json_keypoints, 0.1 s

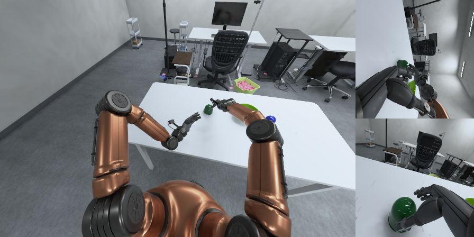R 747 -95 66, 16 50 -85, 95 -32 0, 76, tips 13 -3 105, 18 85 106, 3 87 105, -10 88 102. L 503 -2 209, 46 -75 48, -80 -11 59, 81, tips 13 10 103, 18 -89 104, 3 -89 105, -11 -90 102. Camera 55 16 708, 62 14 -77, 22 -98 0
{"right": {"points": [727.7, -154.7, 167.9, 701.8, -79.6, 66.0, 792.8, -110.3, 65.5], "thumb": [12.7, -2.8, 105.4], "index": [17.7, 84.8, 105.5], "middle": [3.3, 86.9, 105.3], "ring": [-10.5, 87.9, 102.2]}, "left": {"points": [448.5, 88.1, 151.1, 462.8, -7.5, 238.2, 543.5, 3.8, 179.3], "thumb": [12.6, 10.3, 103.3], "index": [17.7, -89.0, 104.3], "middle": [3.4, -89.5, 105.3], "ring": [-10.6, -90.1, 102.1]}}

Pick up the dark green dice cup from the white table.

{"right": {"points": [731.2, -146.7, 149.4, 703.4, -70.9, 47.4, 798.6, -103.1, 47.0], "thumb": [12.6, -8.2, 103.7], "index": [17.7, 86.9, 105.3], "middle": [3.3, 87.4, 105.3]}, "left": {"points": [448.5, 88.1, 151.0, 462.8, -7.5, 238.2, 543.6, 3.8, 179.3]}}
